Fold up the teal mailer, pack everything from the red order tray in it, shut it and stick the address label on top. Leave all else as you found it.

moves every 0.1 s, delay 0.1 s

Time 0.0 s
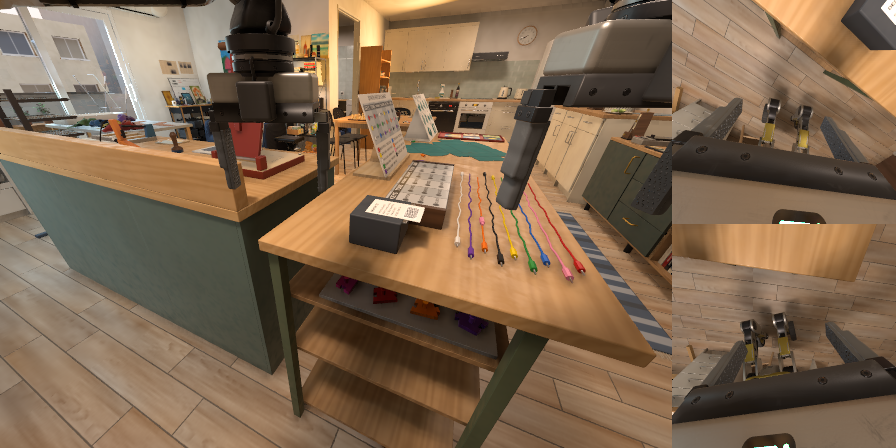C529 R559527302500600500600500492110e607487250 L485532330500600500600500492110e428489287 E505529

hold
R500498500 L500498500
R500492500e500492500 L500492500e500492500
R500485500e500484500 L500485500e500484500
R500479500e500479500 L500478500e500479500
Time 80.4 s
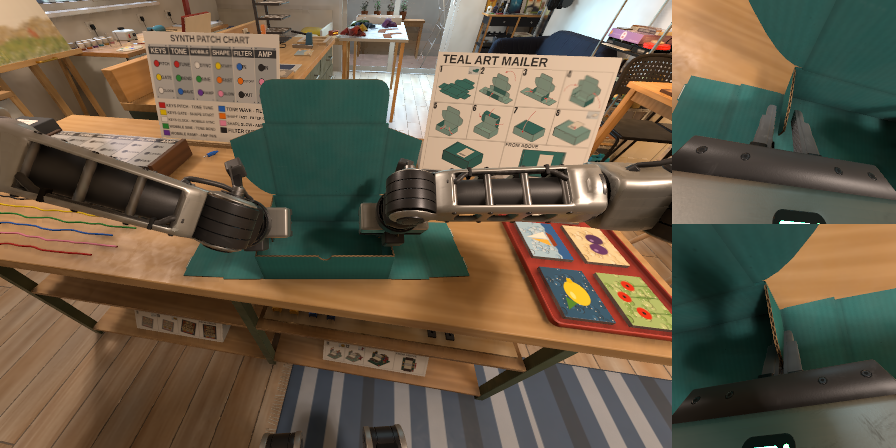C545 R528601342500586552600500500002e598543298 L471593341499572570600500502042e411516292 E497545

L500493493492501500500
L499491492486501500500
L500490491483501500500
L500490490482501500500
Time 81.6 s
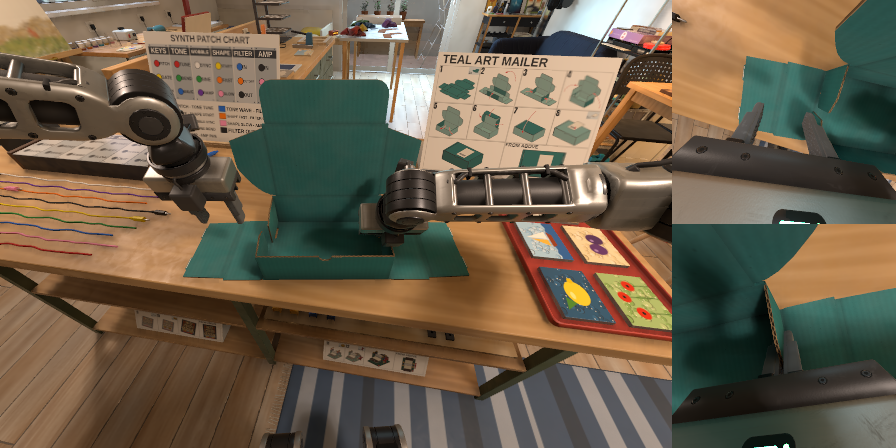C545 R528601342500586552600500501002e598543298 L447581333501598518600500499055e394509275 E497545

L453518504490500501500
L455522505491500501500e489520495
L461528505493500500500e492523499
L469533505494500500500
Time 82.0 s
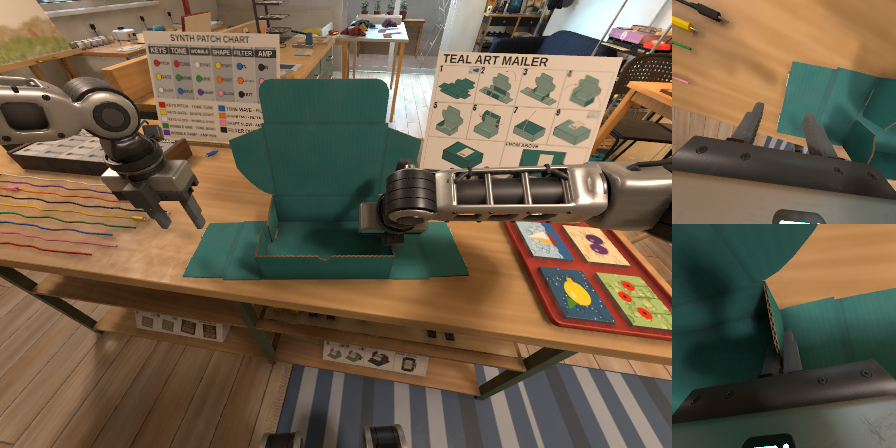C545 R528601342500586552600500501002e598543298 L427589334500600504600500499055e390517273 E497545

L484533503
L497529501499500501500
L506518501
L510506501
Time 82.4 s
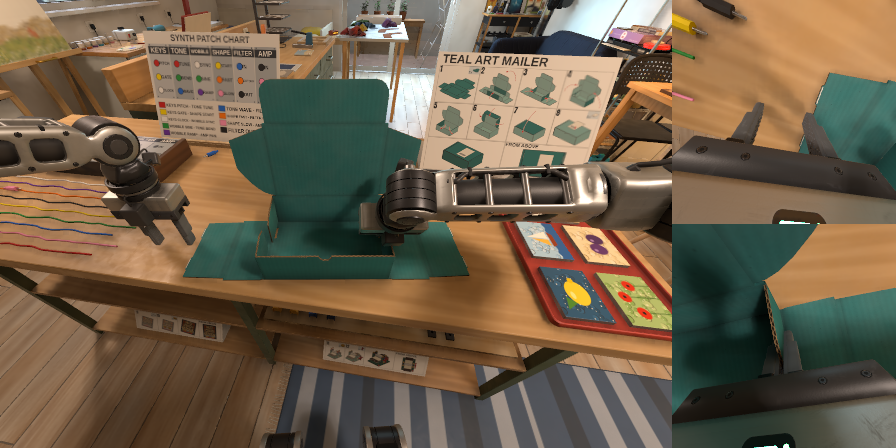C545 R528601342500586552600500501002e598543298 L422602335500600500600500499055e391523276 E497545

L508495501
L507489501500500499500
L512481501500500496500
L518476501500500492500e498491495
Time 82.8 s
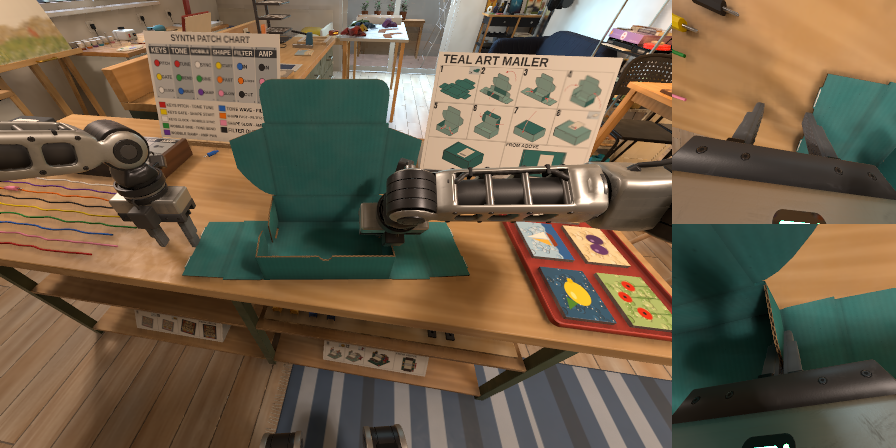C545 R528601342500586552600500500002e598543298 L424599335499600500600501499054e391521275 E497545

L525476501500501487500
L531481501500501483500
L537490501500501482500
L537500500500501485500
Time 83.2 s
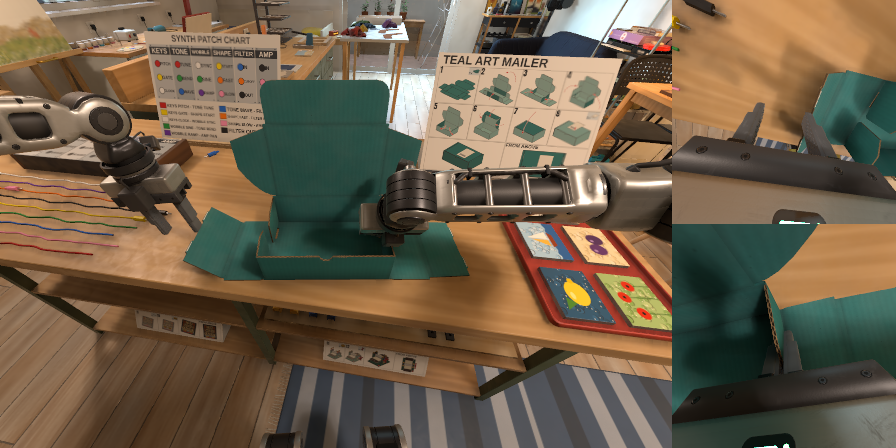C545 R528601342500586552600500500002e598543299 L432589335518598500598482499054e389520273 E497545

L527515500
L514529500499500502500
L505528501500500510500e512500515
L499523500500500515500e515493516
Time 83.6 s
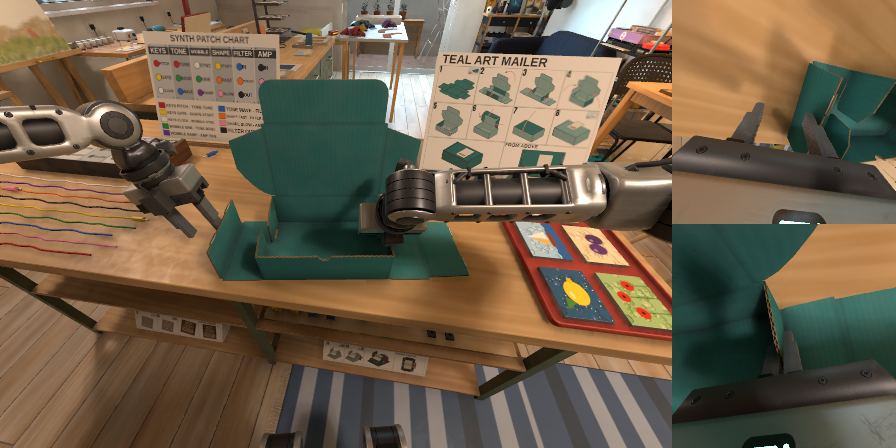C545 R528601342500586552600500500002e598543298 L441595335524597500597476499055e392523277 E497545

L498519501500500517500
L499517501500500517500
L504511501500500511500
L508504500
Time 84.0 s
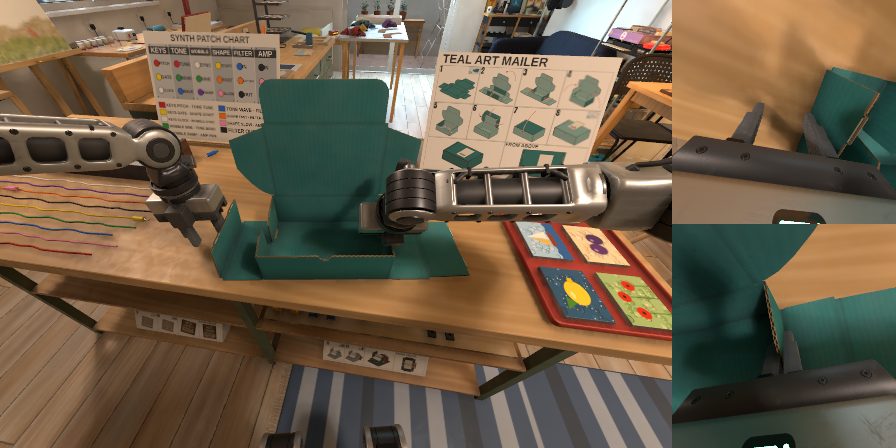C545 R528601342500586552600500500002e598543298 L440602335501600500600499499055e398520283 E497545

L508497500500501499500
L508491500500501497500
L513481500500501492500
L518476500499501487500
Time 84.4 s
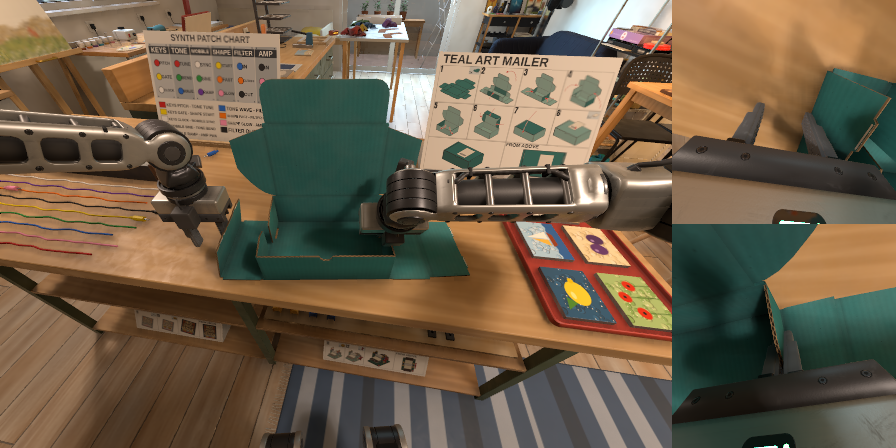C545 R529601342500586552600500500002e598543298 L441599335501600501600499499053e397519282 E497545

L524478500499501483500
L529482500500501481500
L534488500500501482500e497504498
L534492500499501485500
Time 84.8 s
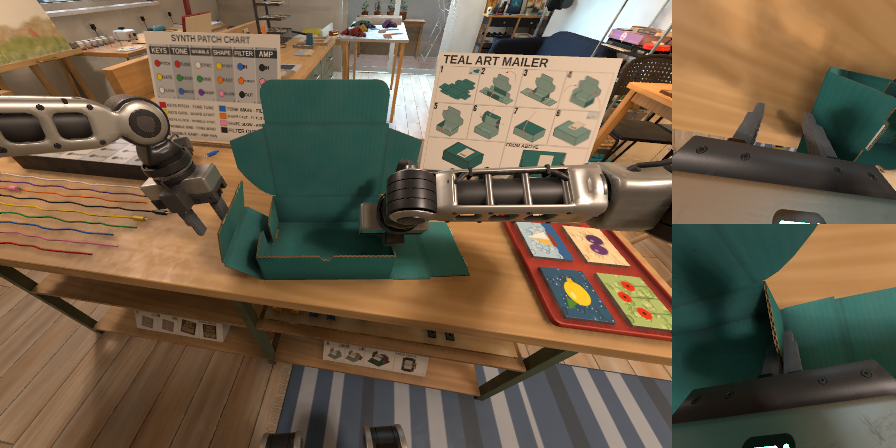C545 R529601342500586552600500500002e598543298 L449589335524597501597476499054e394520279 E497545

L525490500499501485500
L513487500499500486500
L504487501500500490500
L501494501
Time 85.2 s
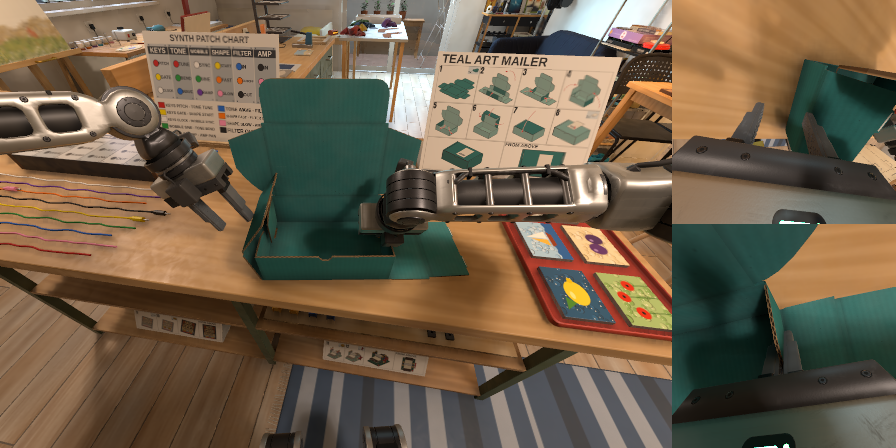C545 R528601342499586552600500501002e598543298 L458584335544590500590456499055e392522277 E497545

hold
hold
hold
L507503499500499492500
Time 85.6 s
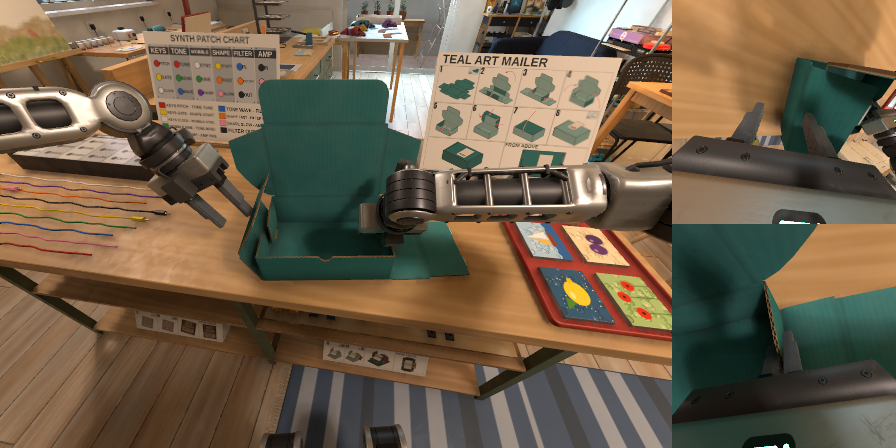C545 R528601342500586552600500501002e598543298 L457583335545589500589455499055e392523277 E497545

L514504496500498485500
L519505496500499482500
L524505498500500482500
L527504499499500489500e504508506
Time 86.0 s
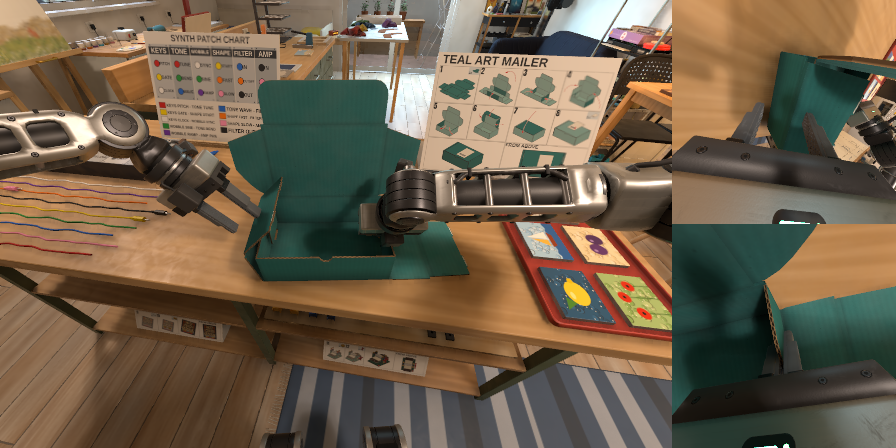C545 R528601342500586552600500501002e598543298 L465584333566576501576434500055e389530275 E497545

L527503500
L522503501500500507500
L515505501500500514500
L509505502502499518500
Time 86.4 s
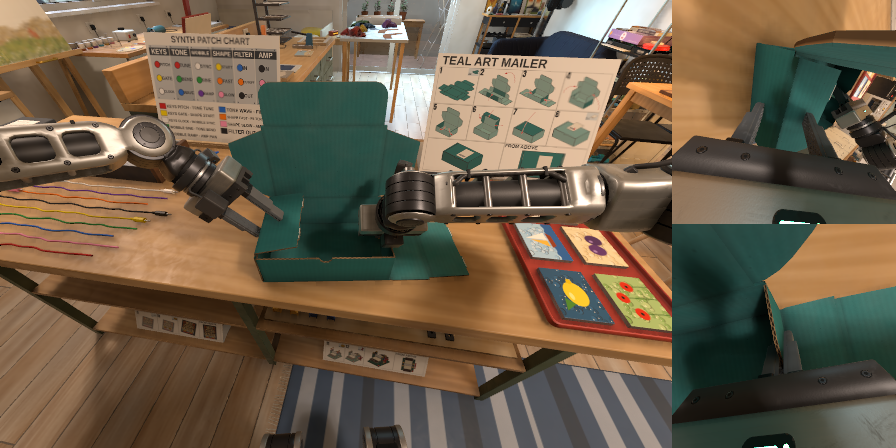C545 R528601342500586552600500501002e598543298 L474586333560580501580440500055e394527280 E497545

L504506502503499518500
L501505504506499517500e518476511
L501506505508499517500
L501506506510498517500
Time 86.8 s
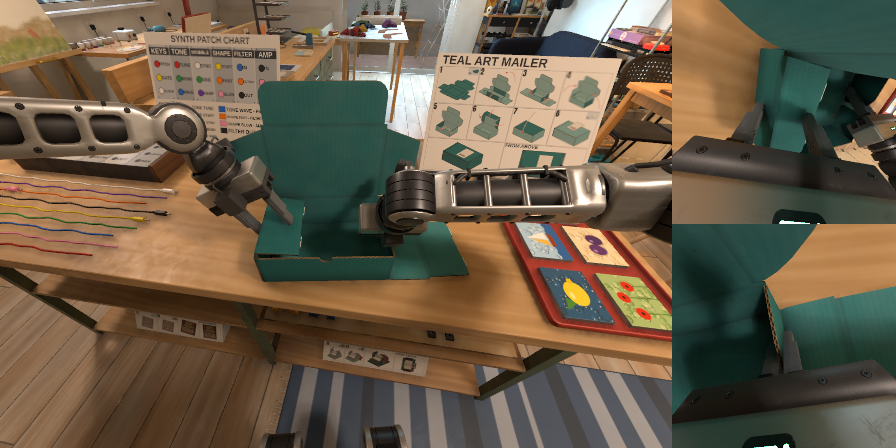C545 R528601342500586552600500501002e598543298 L476587334538592509592462498055e401517285 E497545

L501507506511498515500
L501509507512497514500
L501510507513497513500
L500510508513497513500
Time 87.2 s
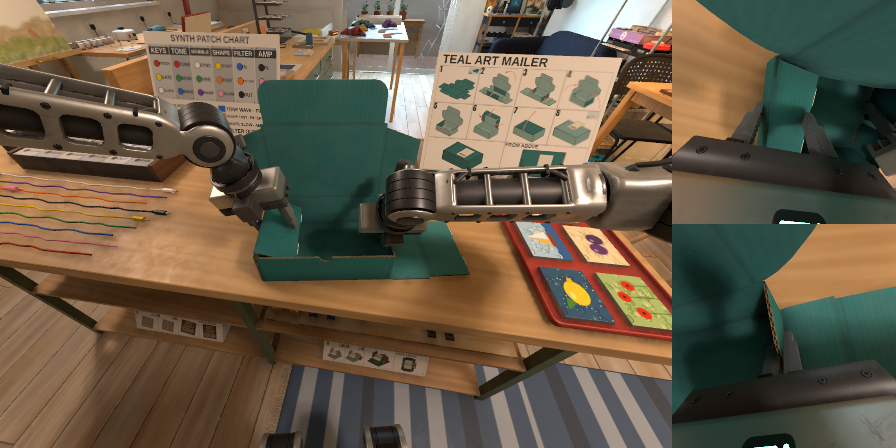C545 R528601342500586552600500501002e598543298 L476590336517595527598483497055e410509289 E497545

L500511508514496512500e518500511
L500512509515496510500e515507511
L500513508515496508500
L500508506510498505500
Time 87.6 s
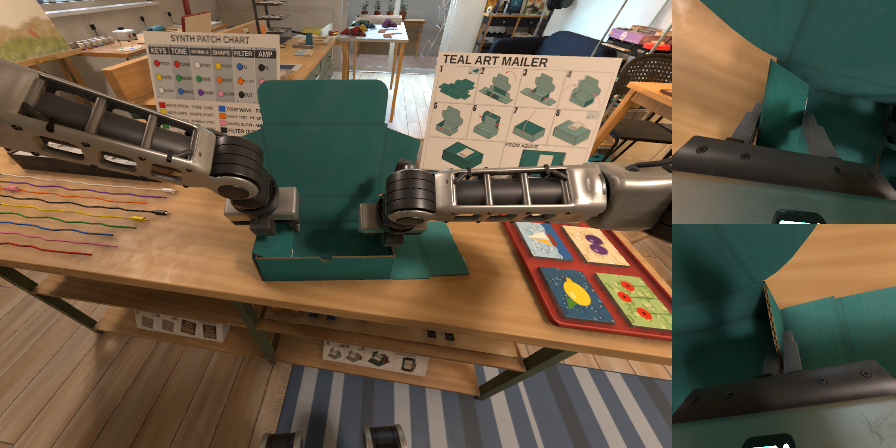C545 R528601342500586552600500501002e598543298 L476595339501588547600499500056e417509293 E497545

hold
L500501502
hold
L499501502500500500490
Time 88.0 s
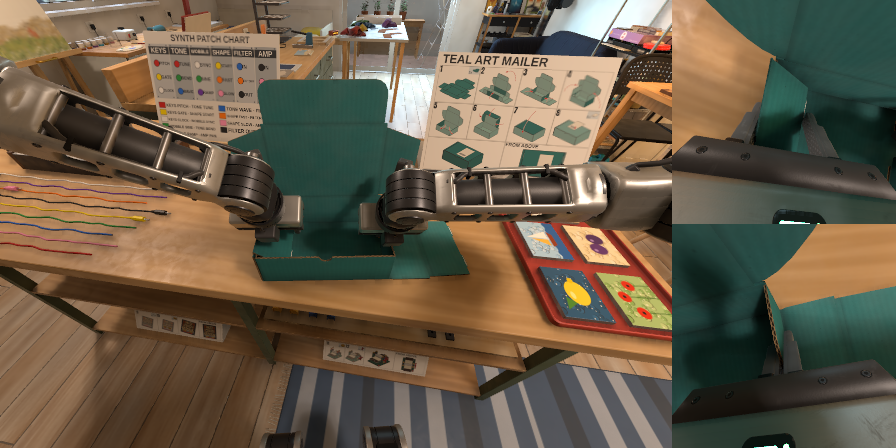C545 R528601342500586552600500501002e598543298 L476595340499586550600500501056e418510294 E497545

L495501502500500500490
L493501501500500499460e490506497
L488501501499500500490e485509495
L494501501499501499490e488508496
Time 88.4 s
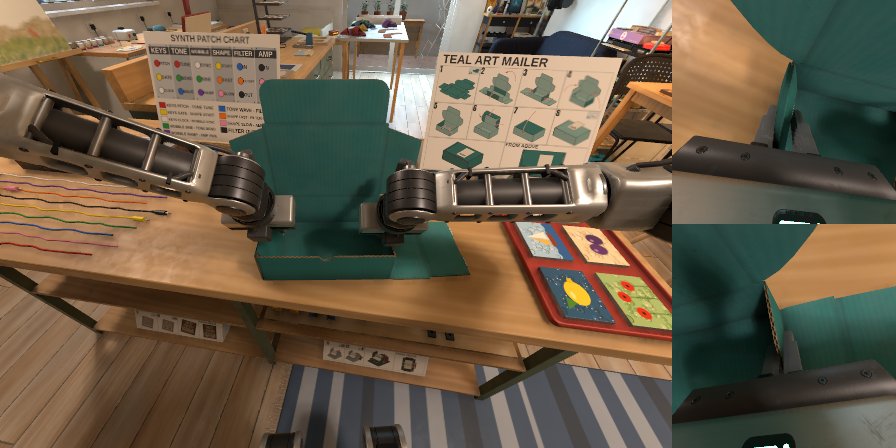C545 R529601342500586552600500500002e599543298 L472595340500586550600499501016e414512292 E497545

L497502501500500501492e496504499
L497502501500500501493e499502500
L499502501500500501495
L500502501500500500495
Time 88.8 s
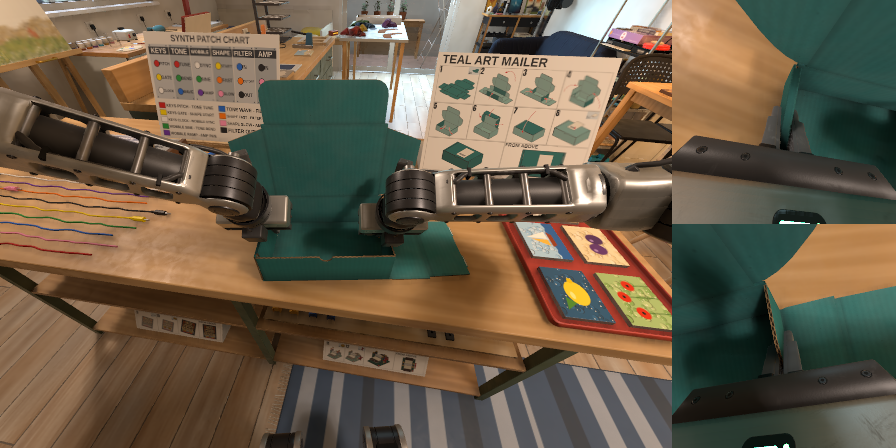C545 R528601342500586552600500501002e598543298 L471595340500586550600500501010e412513291 E497545

L500501501499500500495
L500501501
hold
hold
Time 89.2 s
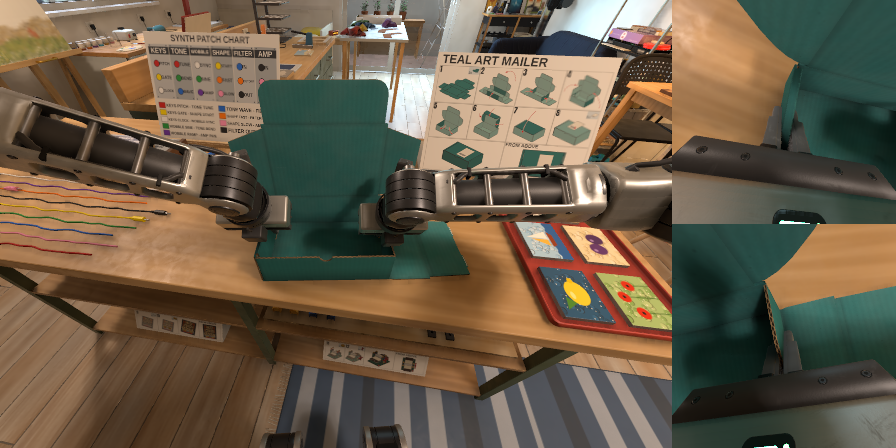C545 R528601342500586552600500501002e598543298 L471595340499586550600500501008e412513292 E497545

hold
L500507501500500500507
L500512501
L500517501
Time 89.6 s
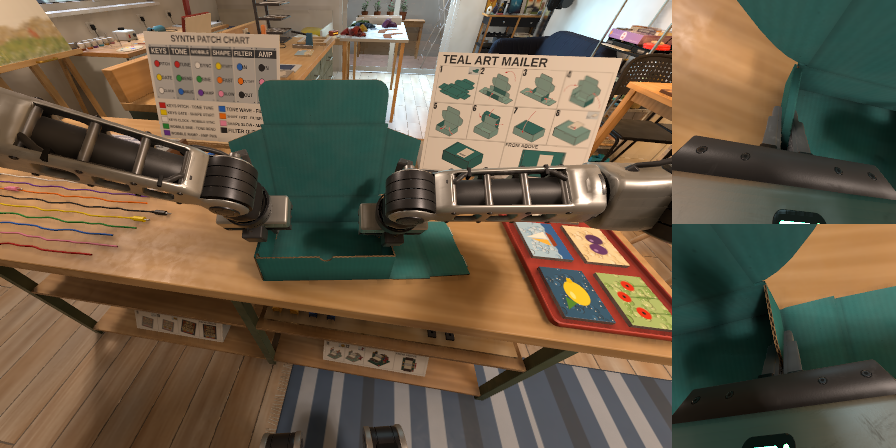C545 R528601342500586552600500500002e598543299 L471596340499586551600500501009e412514292 E497545

L500522501498500500507
L500524500
L500523500
L500522500
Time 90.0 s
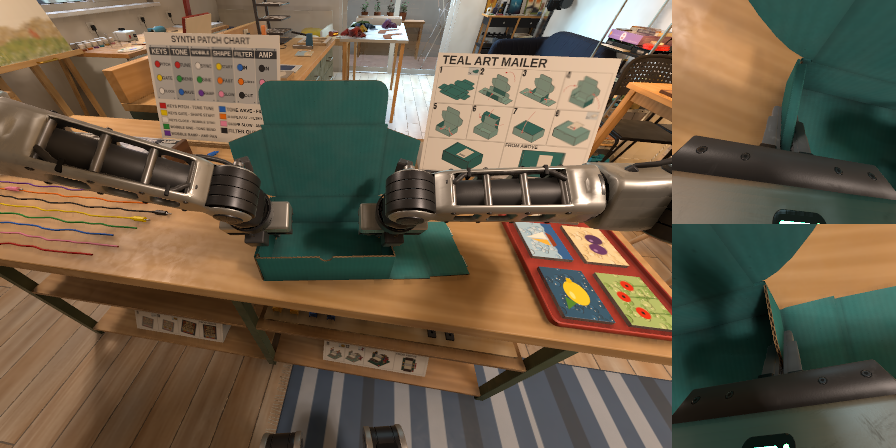C545 R528601343500586552600500501002e598543299 L471599341499586550600500502010e412516293 E497545

hold
hold
R499510497500499500540 L499513500501500500490
R499509496500499500540 L498510500
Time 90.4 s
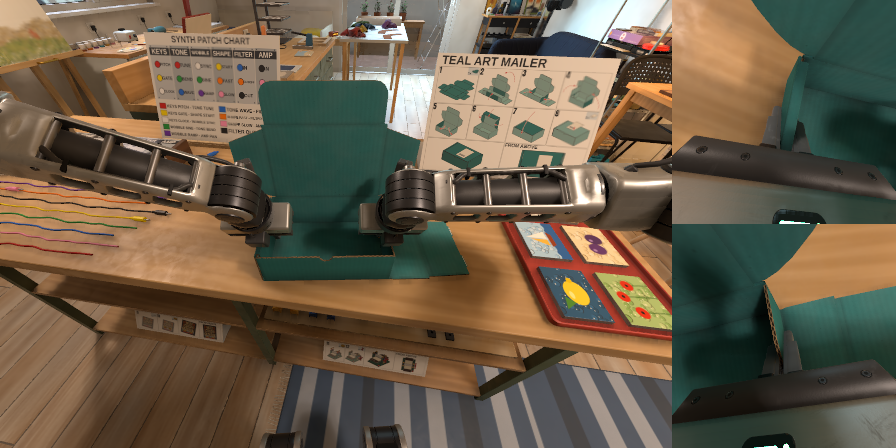C545 R528601342500586552600500501005e598543299 L471600340499587549600500502009e412516293 E497545

R499506494500499500540 L498509499
R503500493499500499514e502497499
R502484487495500500500e505486499
R502467482492500500500
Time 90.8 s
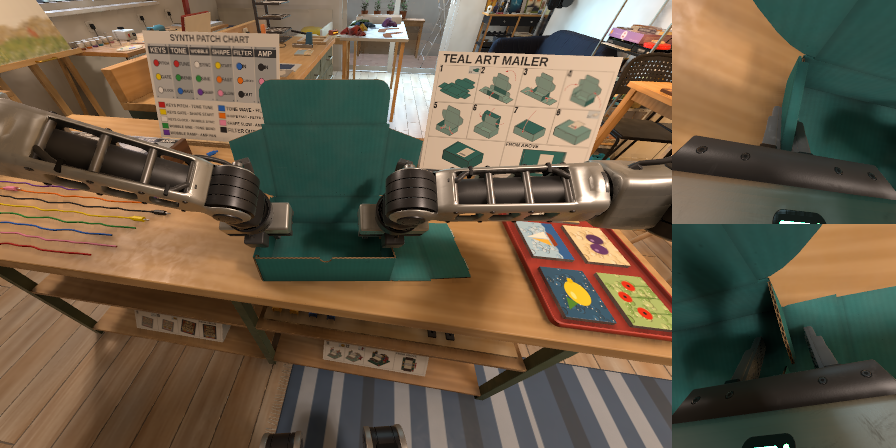C545 R528598338499588548600500501055e598540298 L471599340500587549600500500009e412516292 E497545

R507459482489500500500
R516463484487500499500
R530474490487500499500
R542485496488500500500
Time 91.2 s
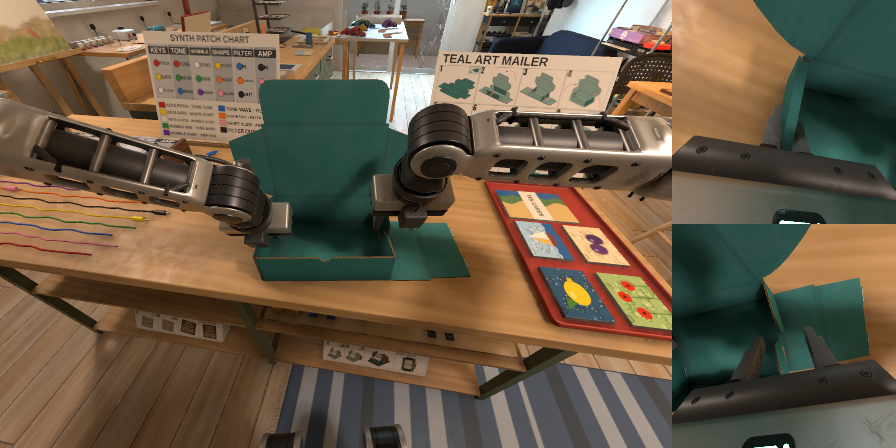C545 R535583332500595532600499501055e604532294 L471600340500587549600500501009e412516292 E497545

R548493500488500500500
R548498501488500500500
R547506503489500499500e520499478
R546514504490500499500e518502480
